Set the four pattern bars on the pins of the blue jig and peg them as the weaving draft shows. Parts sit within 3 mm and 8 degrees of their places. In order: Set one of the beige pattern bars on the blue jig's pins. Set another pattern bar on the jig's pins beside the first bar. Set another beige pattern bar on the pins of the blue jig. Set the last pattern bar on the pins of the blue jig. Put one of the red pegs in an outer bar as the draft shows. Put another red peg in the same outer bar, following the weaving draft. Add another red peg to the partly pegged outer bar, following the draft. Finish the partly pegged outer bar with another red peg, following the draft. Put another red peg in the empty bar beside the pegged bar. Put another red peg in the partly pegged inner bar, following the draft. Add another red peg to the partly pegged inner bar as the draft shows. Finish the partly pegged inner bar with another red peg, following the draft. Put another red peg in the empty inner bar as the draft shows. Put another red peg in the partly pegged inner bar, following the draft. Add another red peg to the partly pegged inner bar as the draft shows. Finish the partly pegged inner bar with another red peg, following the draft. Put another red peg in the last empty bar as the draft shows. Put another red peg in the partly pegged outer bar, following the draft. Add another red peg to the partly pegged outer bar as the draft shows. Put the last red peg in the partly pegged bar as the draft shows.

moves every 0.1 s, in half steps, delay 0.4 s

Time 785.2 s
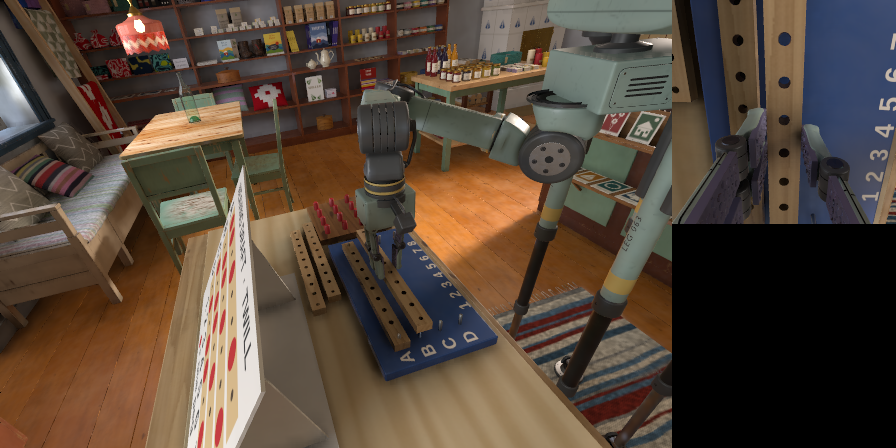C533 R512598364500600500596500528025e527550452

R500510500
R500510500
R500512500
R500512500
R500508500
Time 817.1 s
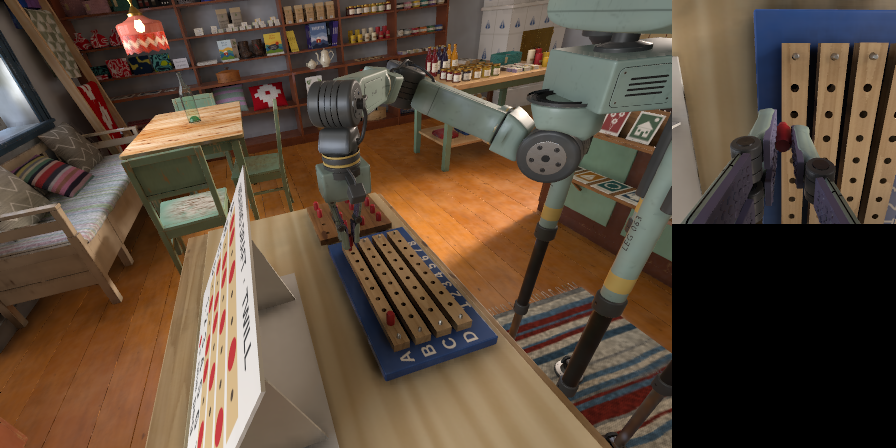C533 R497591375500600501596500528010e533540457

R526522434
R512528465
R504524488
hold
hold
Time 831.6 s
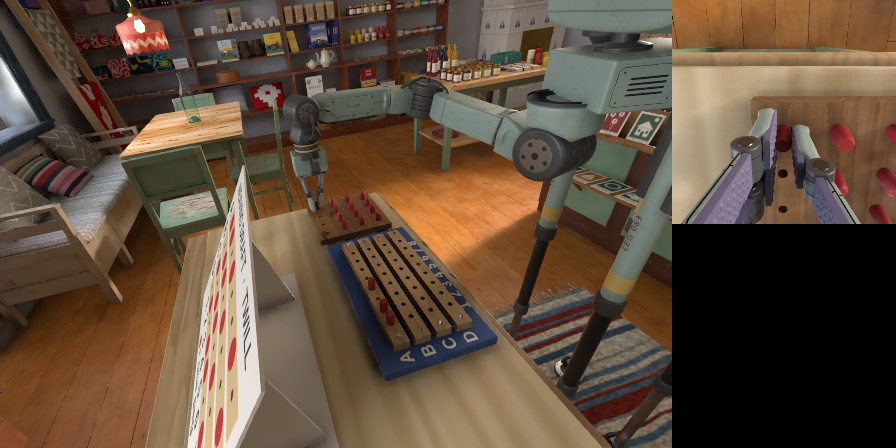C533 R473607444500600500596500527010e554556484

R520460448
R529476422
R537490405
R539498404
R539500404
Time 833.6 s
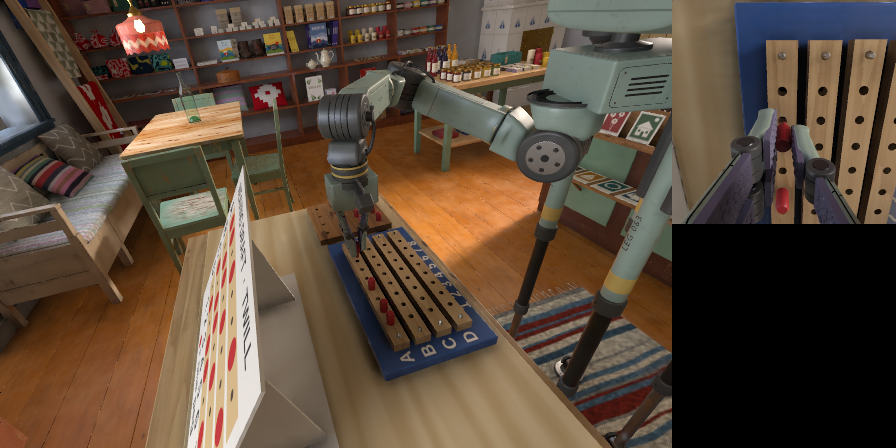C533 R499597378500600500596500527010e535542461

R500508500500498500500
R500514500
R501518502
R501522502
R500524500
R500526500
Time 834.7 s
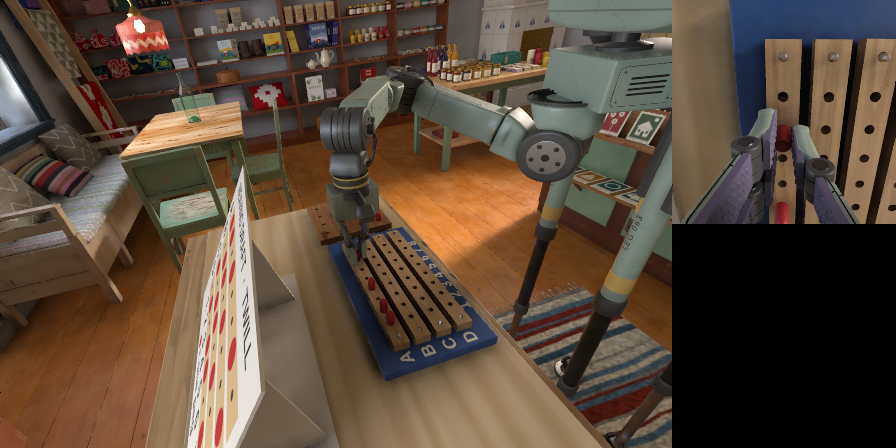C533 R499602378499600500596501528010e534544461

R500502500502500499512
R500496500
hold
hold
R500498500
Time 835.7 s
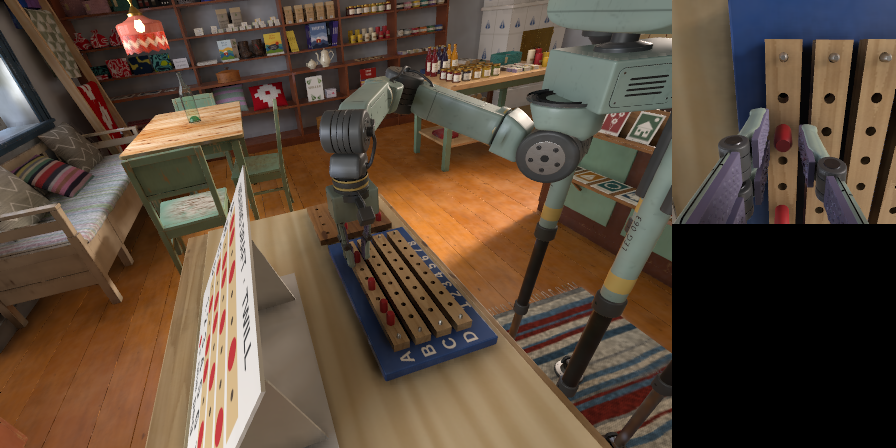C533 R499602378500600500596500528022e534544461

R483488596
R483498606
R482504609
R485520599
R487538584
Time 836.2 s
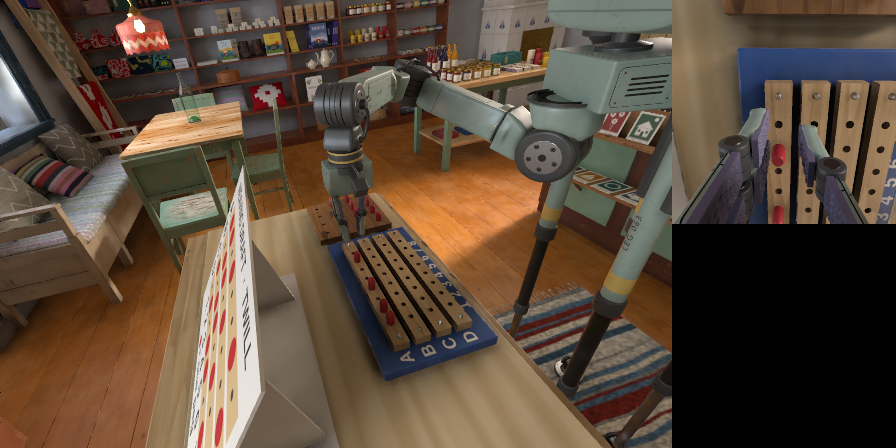C533 R497593390500600500596500528022e540542466

R490548553500500500500
R494550523
R499544506
R501534502
R500516500
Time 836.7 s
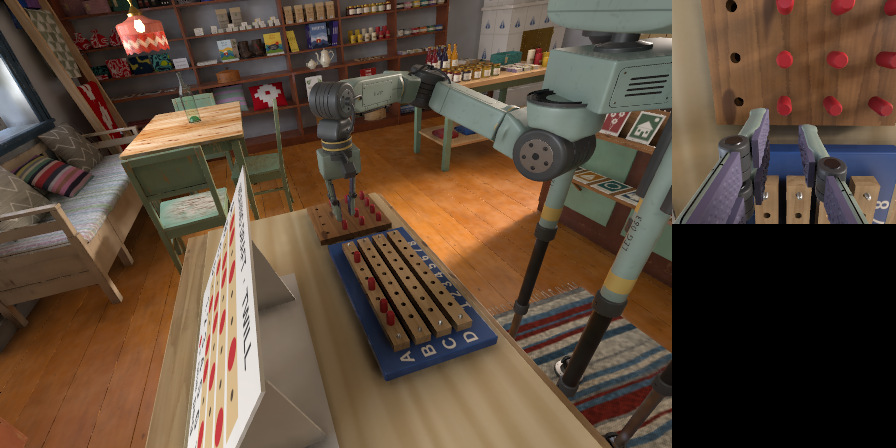C533 R493599415500600500596500528022e553548481

R500506500
hold
hold
R500500500500500500477
hold
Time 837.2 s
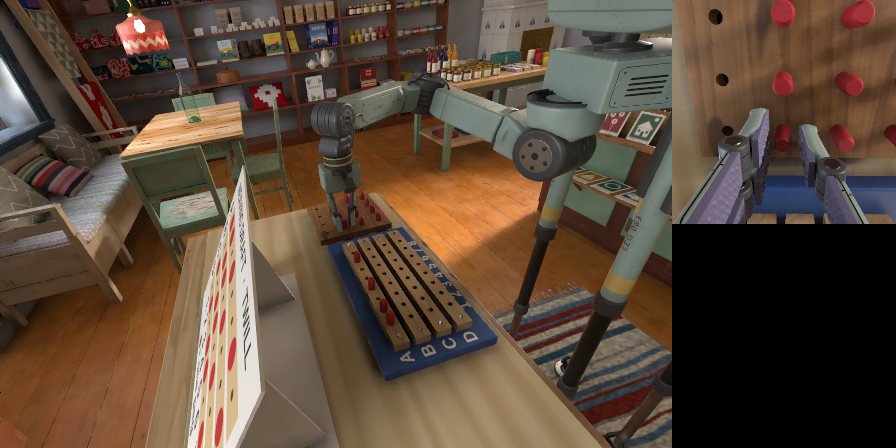C533 R493607417500600500596500528022e554553483

hold
hold
hold
hold
hold
hold
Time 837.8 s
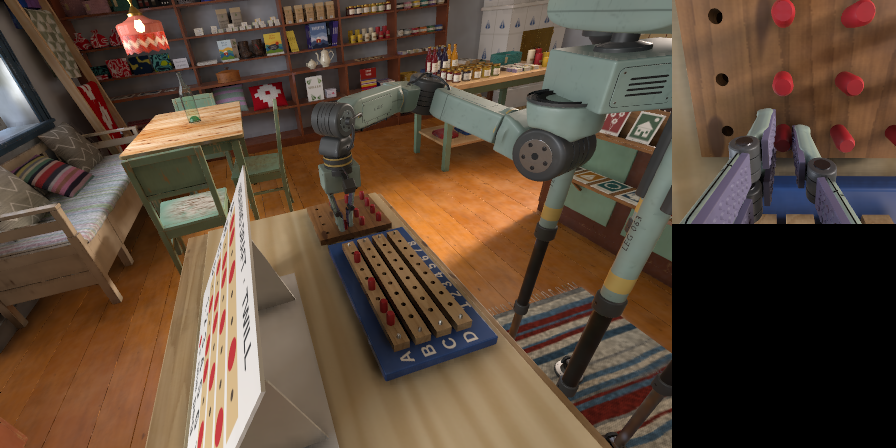C533 R493607417500600500596500528011e554553483

R500496500
R500486500
R500470500
R500454500
R502444496
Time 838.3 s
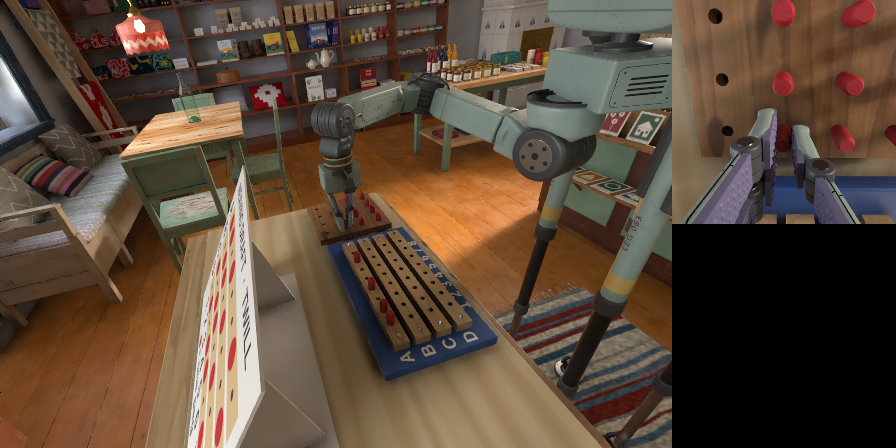C533 R493607417500600500596500528010e554553483

R509446477
R515454454
R525472427
R532486408
R535496399
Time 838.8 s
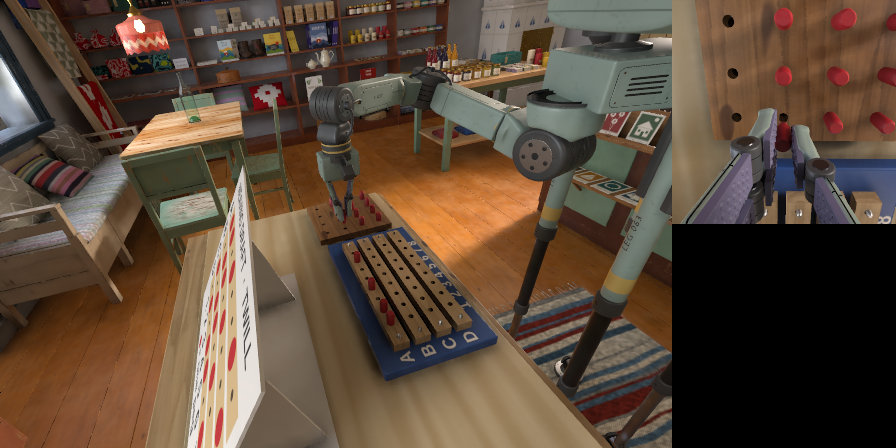C533 R493598416500600500596500528010e554548482

R537498398
R537500398
R535500399
R535500399
R537500398e452492429
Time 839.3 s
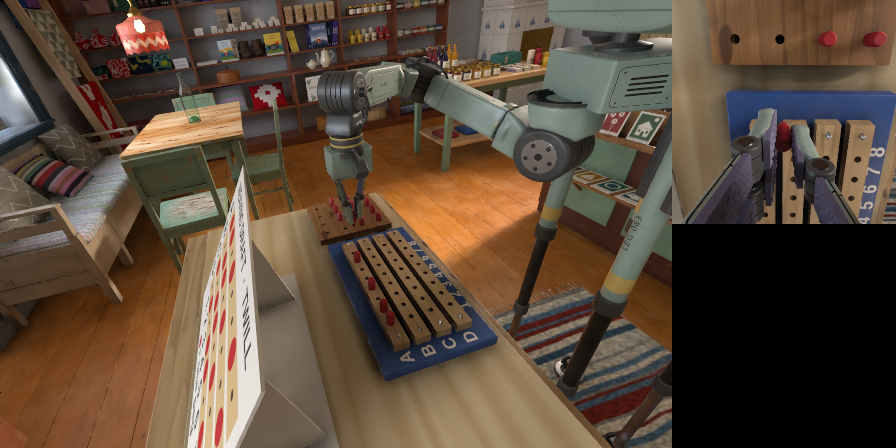C533 R499591400500600500596500528010e546542473

R537500398e443518423
R535502402e447520422
R533512405
R529520418
R519526446
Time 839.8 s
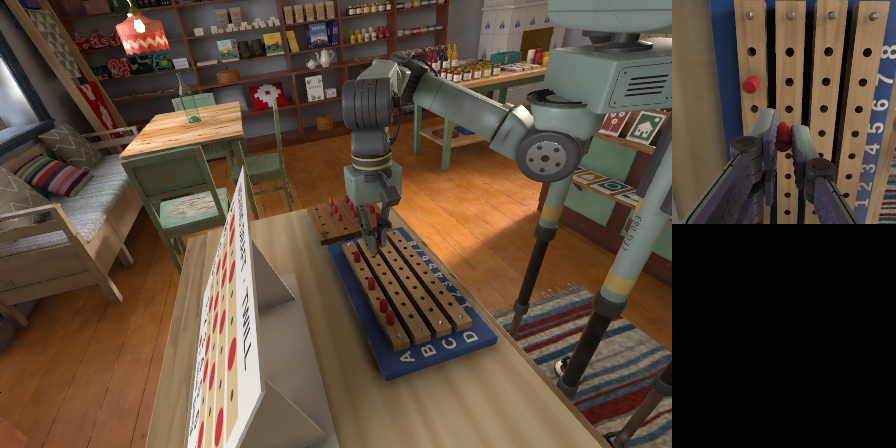C533 R509591369500600501596500528010e534537456

R509526477
R501518494
R500506500
hold
hold
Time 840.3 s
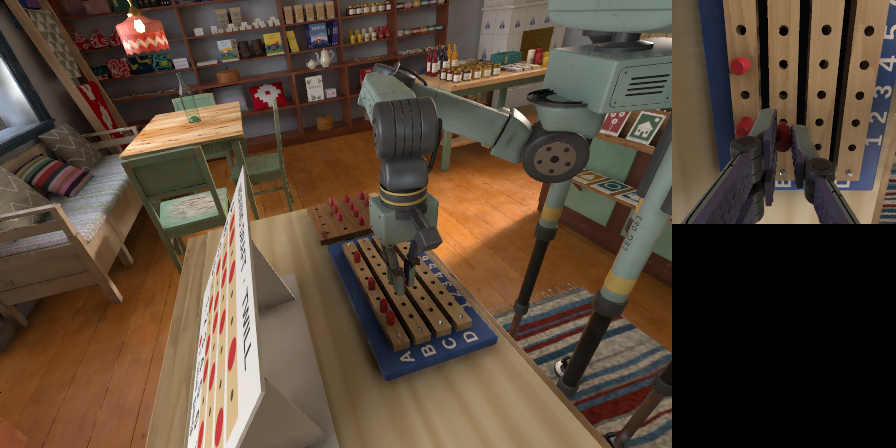C533 R517595347500600501596500528010e524539437

R498504501
R499510503
R501516502
R500518500
R499520498
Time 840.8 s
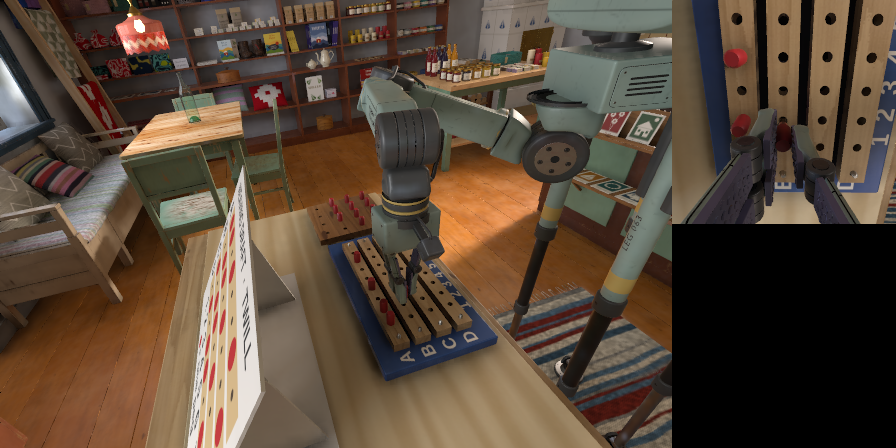C533 R517597347500600500596500528010e523540437

R500524500
R500528500
R500528500
hold
R501518502
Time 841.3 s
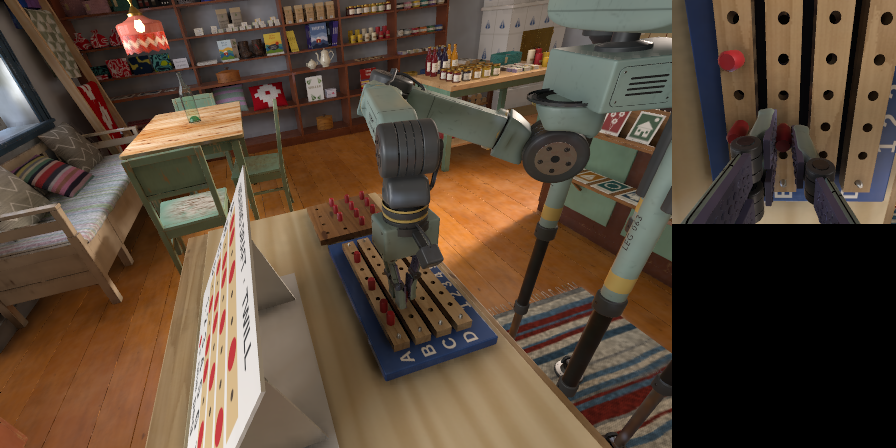C533 R517601347500600500596500528010e523542437

hold
hold
R500508500502500499510
R500502500502500499512
R500496500
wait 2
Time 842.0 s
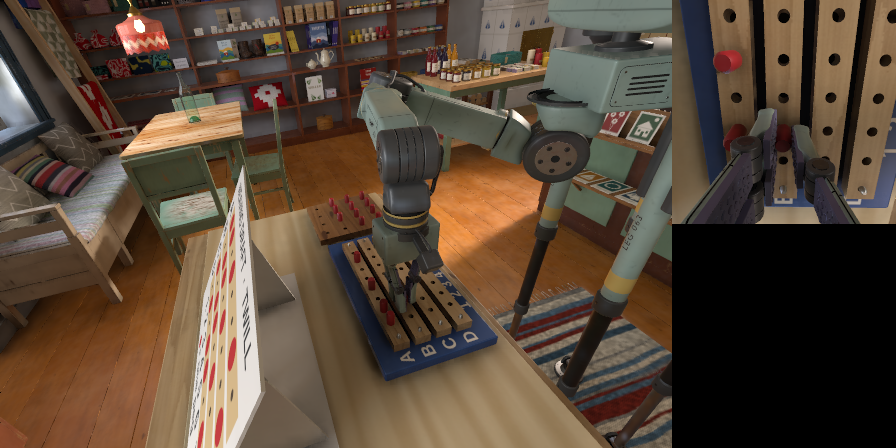C533 R517602347499600499596501528010e522543437

R500498500
R500486500
R498472504
R493462519
R486462541
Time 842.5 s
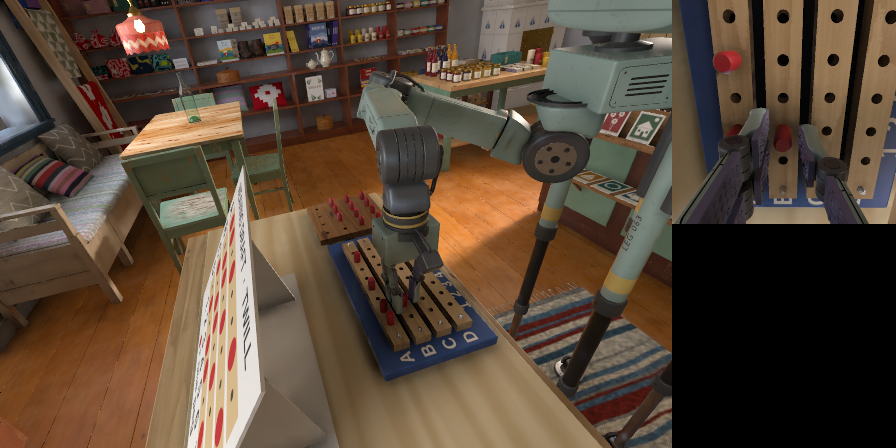C533 R517602347500600500596500528022e522542437

R477472569
R468486592
R463496602
R463500602
R464500604
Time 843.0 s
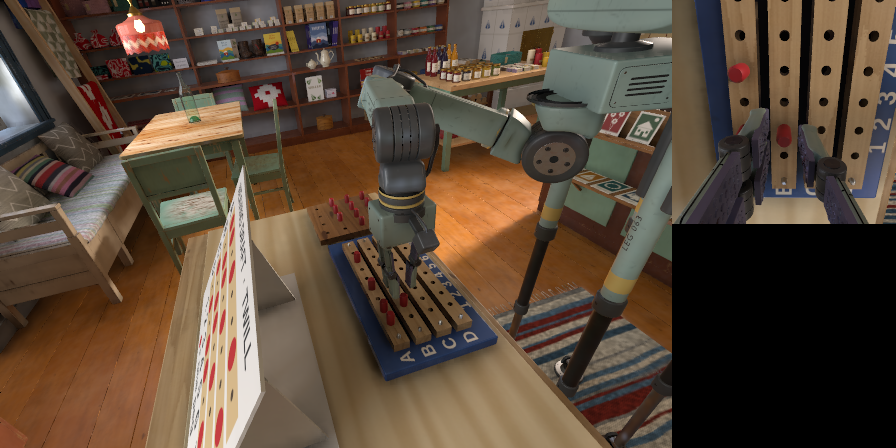C533 R516595351500600500596500528022e525540441

R464500604
R464500604
R465500601
R464500604
R464502604
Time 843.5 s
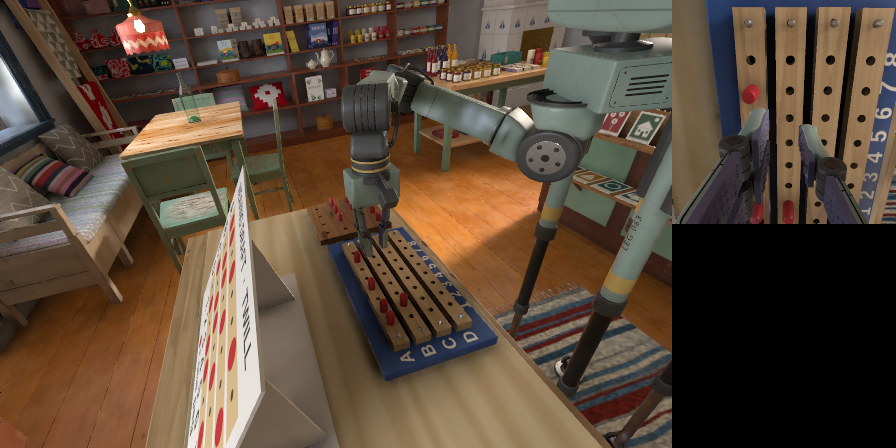C533 R508593374500600500596500528022e535543462

R463502602e549502540
R463506602e551486533
R468520592e541498528
R472538577e528518524
R484548545
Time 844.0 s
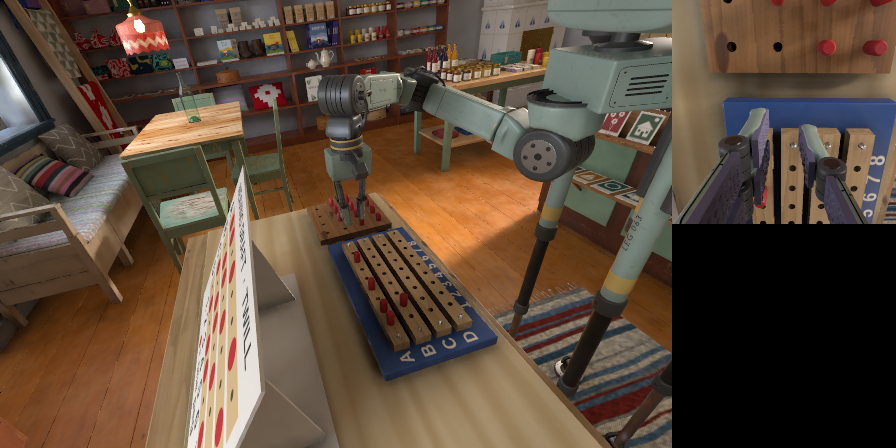C533 R498593404500600500596500528022e548549478

R493550519
R498542504
R500532500
R500518500
hold
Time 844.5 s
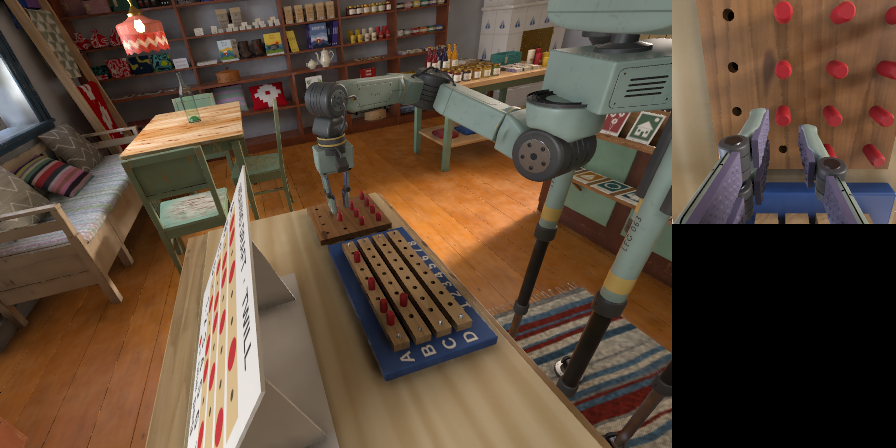C533 R490600426500600500596500528022e558551485

hold
hold
R502498499500500500477
hold
R500500500
hold
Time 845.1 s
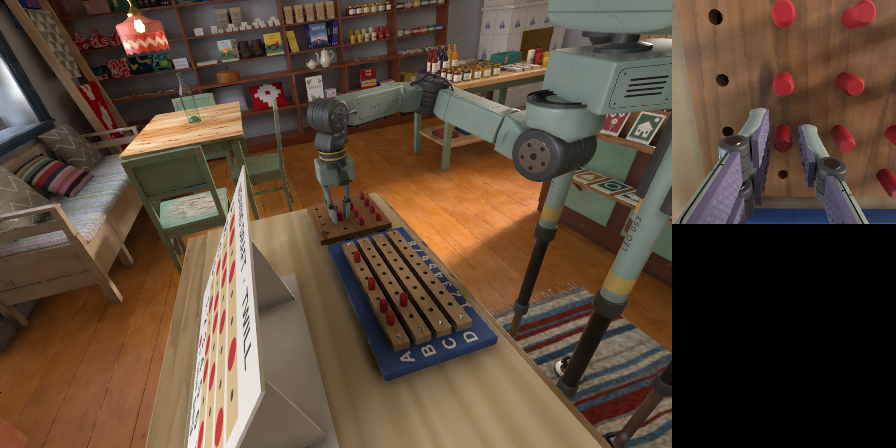C533 R490607427500600500596500528022e558554486

hold
hold
hold
hold
hold
hold
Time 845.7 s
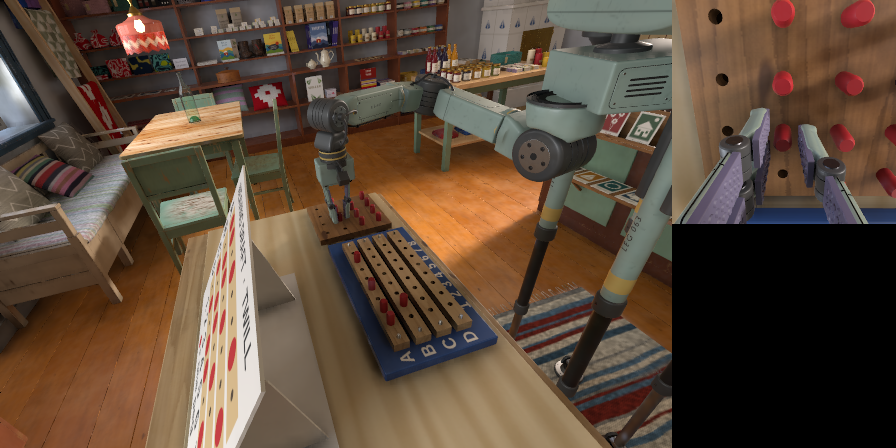C533 R490607427500600500596500528019e558554486

hold
hold
R500492500
R500478500
R500460500
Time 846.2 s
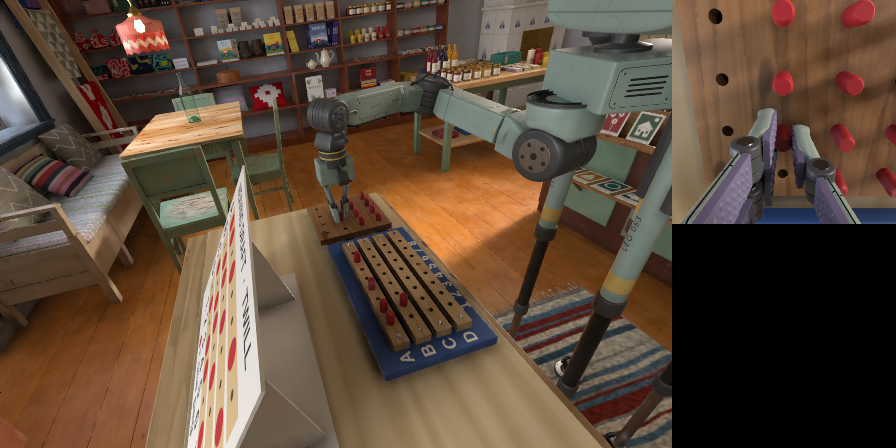C533 R490607427500600500596500528010e558554486

R500446500
R505442487
R513450462
R523464434
R531480411
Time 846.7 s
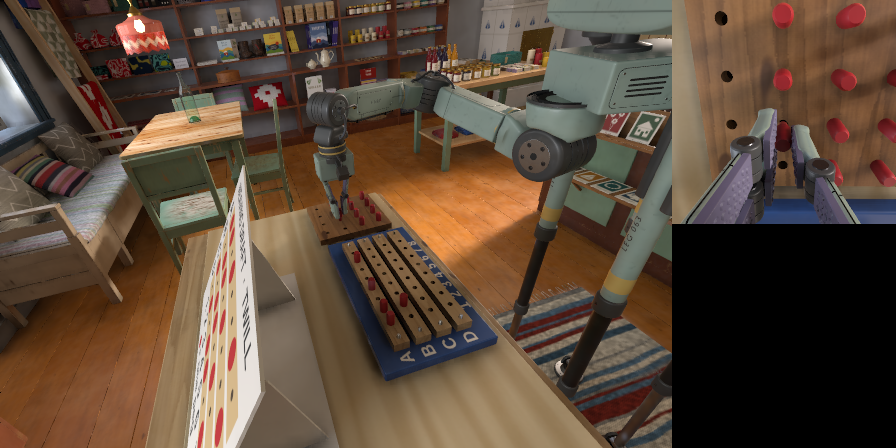C533 R490603427500600500596500528010e558552485

R536492396
R536498396
R537500395
R537500395
R536502396
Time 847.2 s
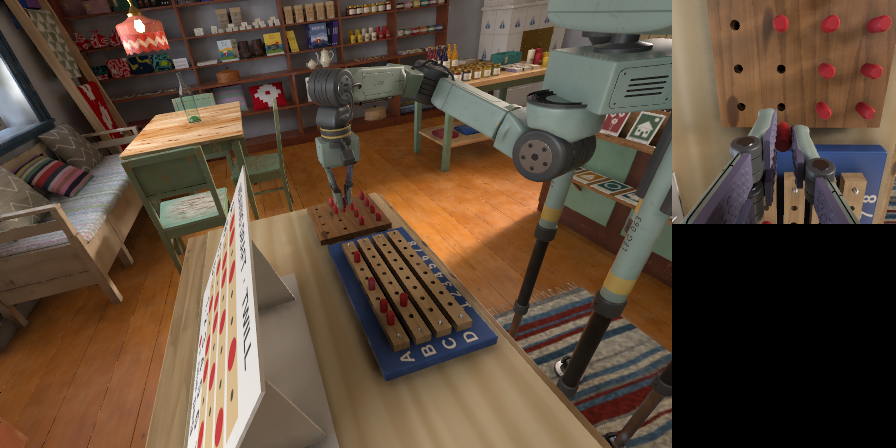C533 R494591414500600501596500528010e554545480

R537502395
R537500398
R536500396e442512428
R535506399e441520424
R533516405e454510425
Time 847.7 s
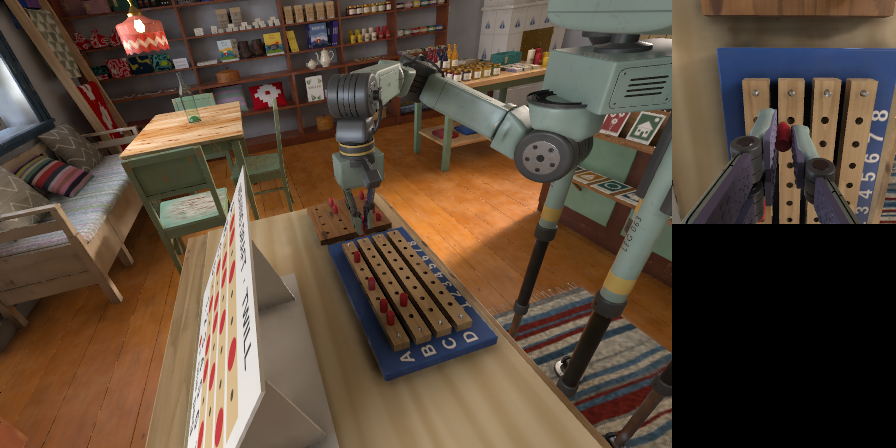C533 R504591386500600501596500528010e542539467

R525522427
R515528458
R505524487
R501512497
R500502500
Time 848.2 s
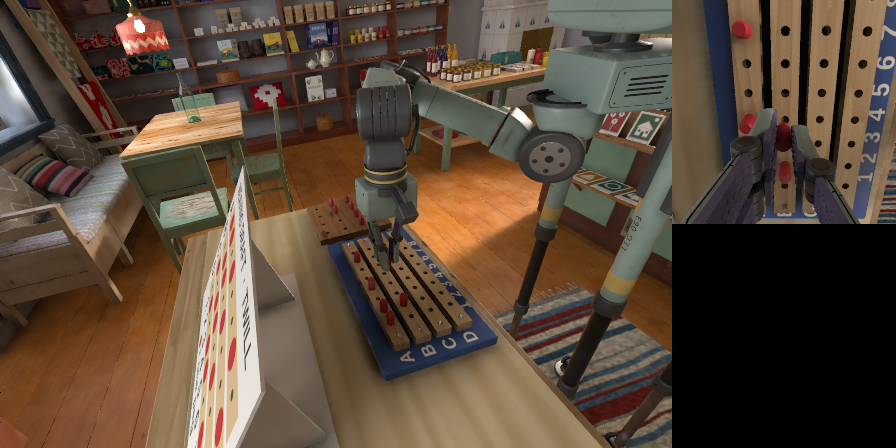C533 R513593359500600501596500528010e528539448

hold
hold
R499504503
R501508502
R500516500
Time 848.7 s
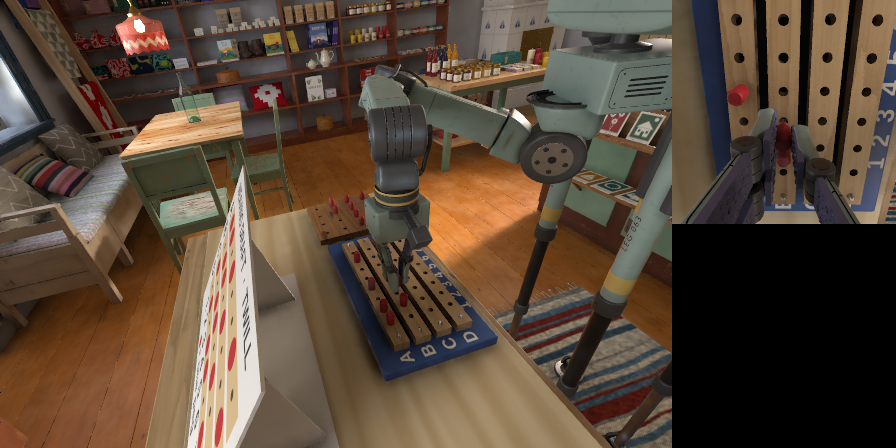C533 R515597353500600500596500528010e526540443

R500520500
R500520500
R498522501
R498526501
R500528500
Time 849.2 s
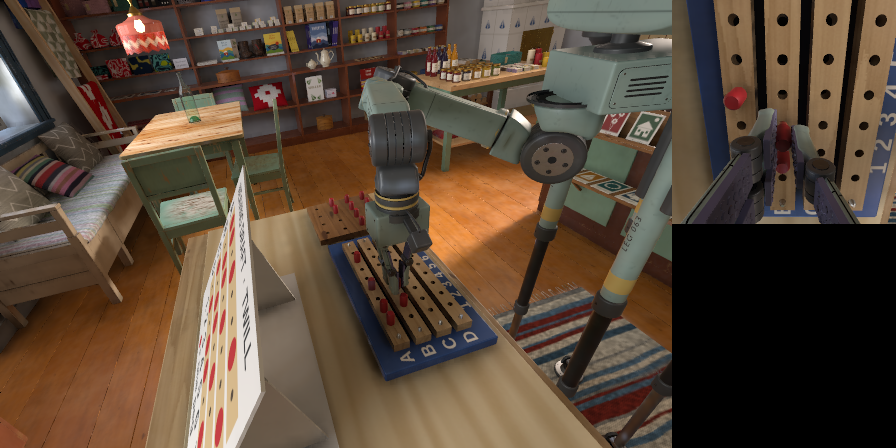C533 R516599354500600500596500528010e525541443

hold
hold
R501510502501500497510
R501502502501500497512
R500496500
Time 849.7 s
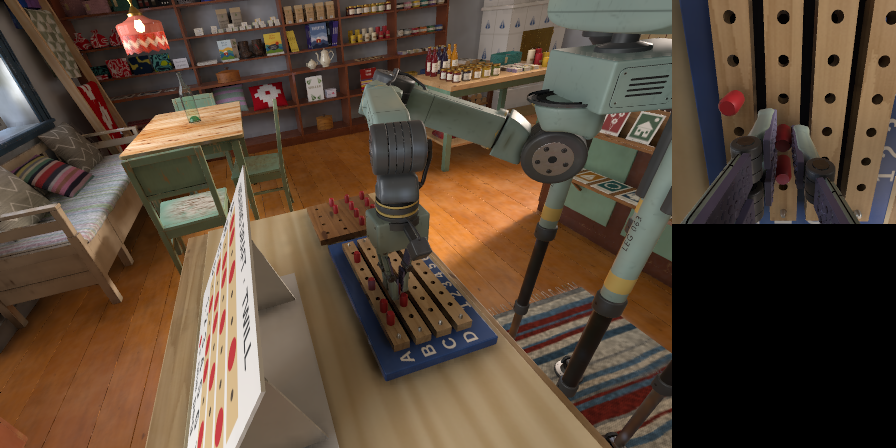C533 R515602354499600500596501528010e525543444

hold
hold
R500498500
R500484500
R498470504
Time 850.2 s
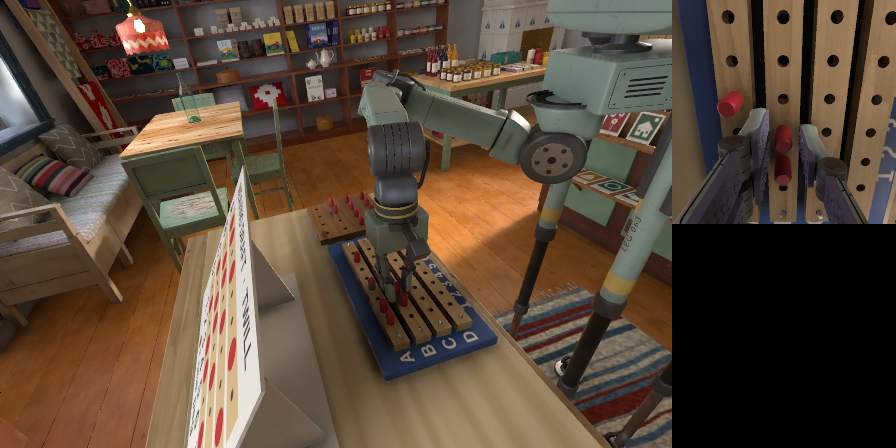C533 R516602354501600500596499528022e525543444

R491462523
R484462545
R475474573
R467488595
R464496604
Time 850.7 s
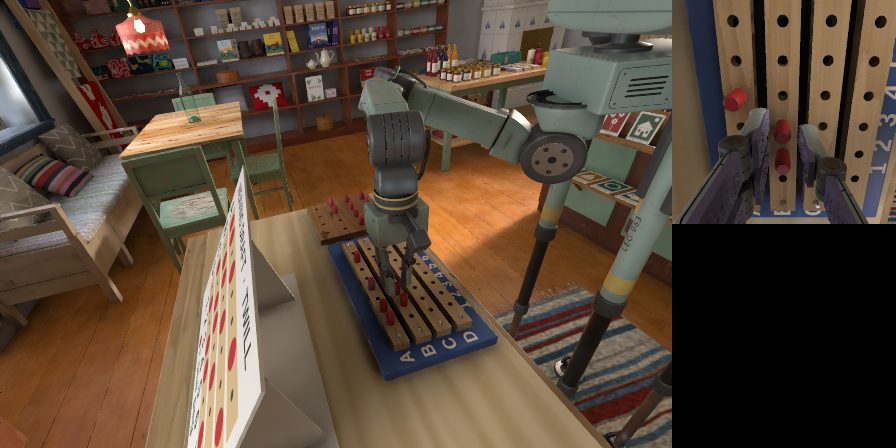C533 R515598354500600500596499528022e525541444

R462500608
R464502604
R464500604
R463500602
R463500605
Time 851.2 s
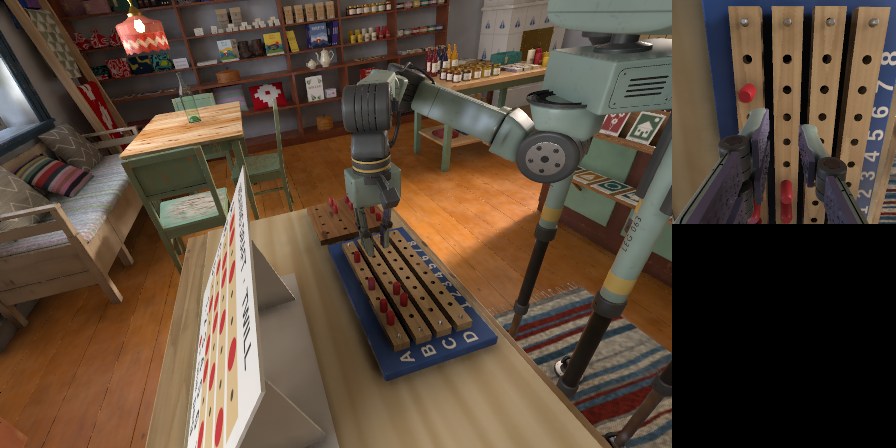C533 R508593377501600500596500528022e534542460

R464502607
R464500604
R463502605e550484531
R463506602e547482526
R467518595e536504524
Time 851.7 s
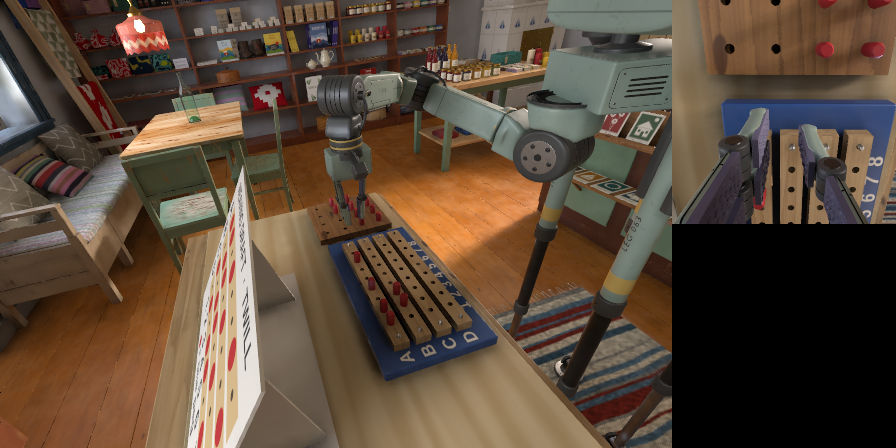C533 R498593405501600499596500528022e548548477

R471536582
R482548551501500502500
R493550522
R498544504
R500532500
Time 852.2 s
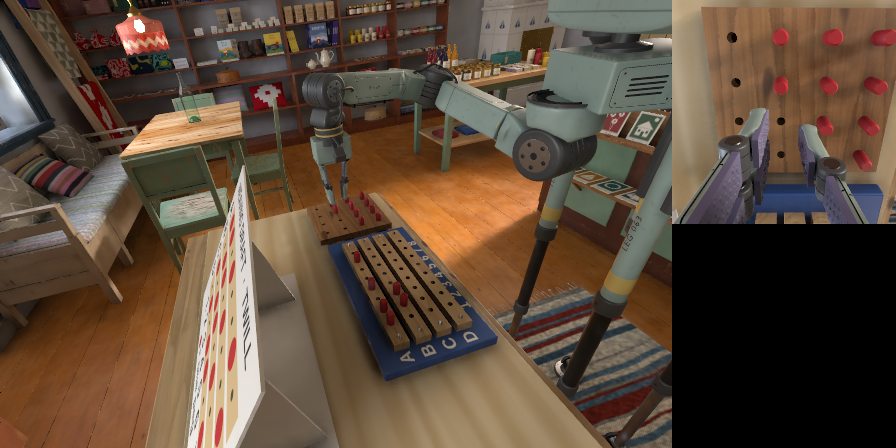C533 R489596432501600500596499528022e559549485

R500518500
hold
hold
hold
R500500500500500500477
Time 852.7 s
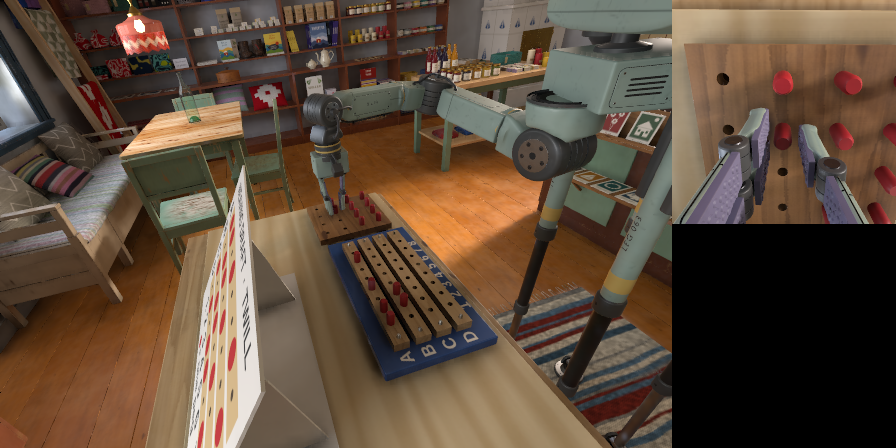C533 R487607437500600500596500528022e561555488

hold
hold
hold
hold
hold
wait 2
